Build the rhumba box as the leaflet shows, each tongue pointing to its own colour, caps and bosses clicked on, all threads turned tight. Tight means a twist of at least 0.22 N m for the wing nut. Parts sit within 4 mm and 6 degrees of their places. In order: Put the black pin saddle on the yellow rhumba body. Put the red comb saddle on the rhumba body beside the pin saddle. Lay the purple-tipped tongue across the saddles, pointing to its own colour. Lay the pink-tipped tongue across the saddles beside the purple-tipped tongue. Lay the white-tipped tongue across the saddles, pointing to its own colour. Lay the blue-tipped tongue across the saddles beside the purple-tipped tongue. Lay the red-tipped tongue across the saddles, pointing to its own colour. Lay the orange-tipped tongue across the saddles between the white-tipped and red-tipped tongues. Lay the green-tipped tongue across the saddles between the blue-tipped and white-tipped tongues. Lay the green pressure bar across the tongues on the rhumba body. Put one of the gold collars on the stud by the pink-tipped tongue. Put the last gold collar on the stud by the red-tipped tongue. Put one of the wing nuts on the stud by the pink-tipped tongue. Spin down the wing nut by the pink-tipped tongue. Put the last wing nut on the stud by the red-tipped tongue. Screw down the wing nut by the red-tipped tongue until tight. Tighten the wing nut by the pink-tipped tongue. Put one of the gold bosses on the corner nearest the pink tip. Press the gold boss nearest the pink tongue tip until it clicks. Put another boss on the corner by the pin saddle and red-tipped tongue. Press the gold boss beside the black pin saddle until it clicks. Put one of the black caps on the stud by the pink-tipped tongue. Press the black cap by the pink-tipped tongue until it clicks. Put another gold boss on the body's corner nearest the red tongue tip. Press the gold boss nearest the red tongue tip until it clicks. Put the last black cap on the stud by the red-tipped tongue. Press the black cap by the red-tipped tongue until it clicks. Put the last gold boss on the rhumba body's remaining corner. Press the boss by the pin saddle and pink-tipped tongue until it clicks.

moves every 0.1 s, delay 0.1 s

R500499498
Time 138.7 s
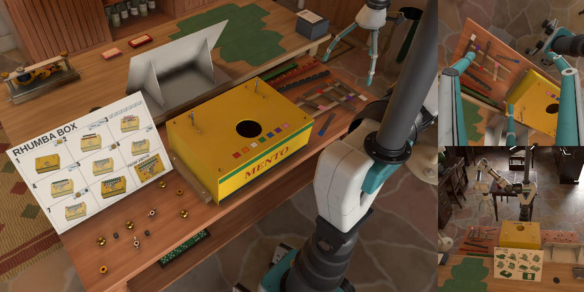C549 R614672491500600500425500434175t500404700i583548700m417548700e682581435

R499499504t500506500i495497500m505497500e503507508
R497499512t500512500i490494500m510494500e505515518
R495499521t500511500i490494500m510494500e503518527
R493499529t500511500i491495500m509495500
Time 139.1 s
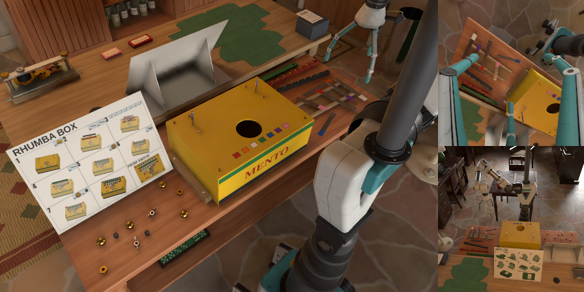C549 R614672492500600500425500434165t500411700i577544700m423544700e682582436

R493499529t500511500i490495500m510495500
R494498523t500511500i491495500m509495500
R496498514t500511500i491495500m509495500
R498498507t500511500i491494500m509494500
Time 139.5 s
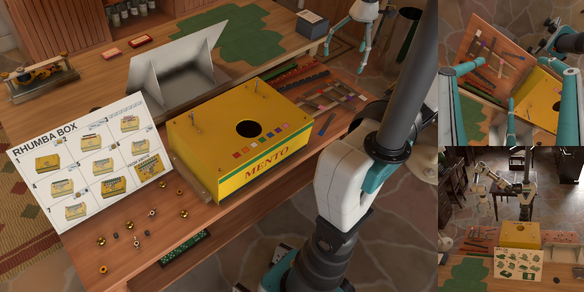C549 R612672502500600499425500434132t500428700i563536700m437536700e680585445

Rt500511500i491494500m509494500
Rt500511500i490494500m510494500
Rt500511500i490495500m510495500
Rt500511500i490495500m510495500
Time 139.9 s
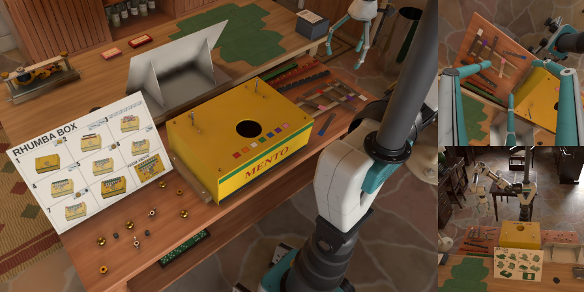C549 R612672503500600500425500434102t500443700i550529700m450529700e679585446

Rt500512500i490494500m510494500
Rt500512500i490494500m510494500
Rt500512500i490494500m510494500
R500497497t500512500i489494500m511494500
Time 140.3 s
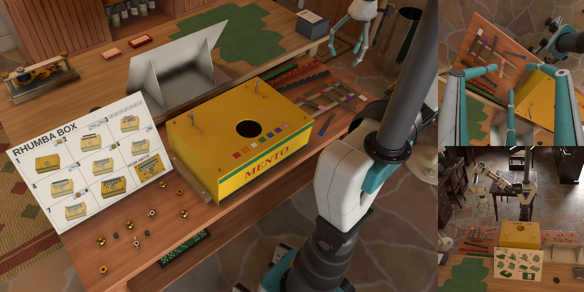C549 R611672503500600500425500434075t500457700i539522700m461522700e679585446

Rt500512500i489494500m511494500
Rt500506500i495497500m505497500
Rt500503500i495497500m505497500
Rt500505498i494496498m506496498
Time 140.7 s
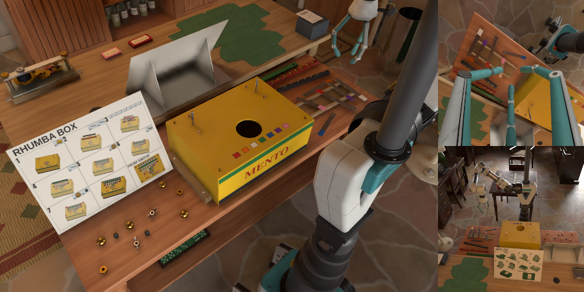C549 R612671503500600500425500434047t500472700i527516700m473516700e679585446

Rt500513496i484491495m516491495
Rt500499500i499500500m501500500
Ri505503502m495503502
R500499499
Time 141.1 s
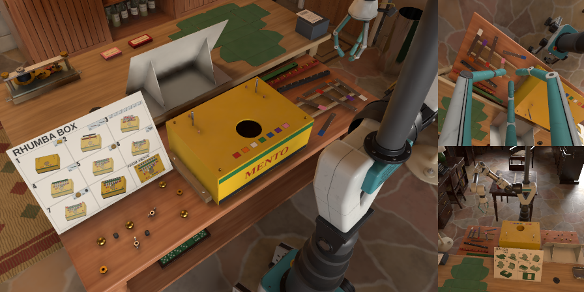C549 R612671503500600500425500434031t500477698i519511698m481511698e679585446

R503500503501499501500
R507501508501498502500
R513503515501496504500e516523505
R518506521501494506500e521531506
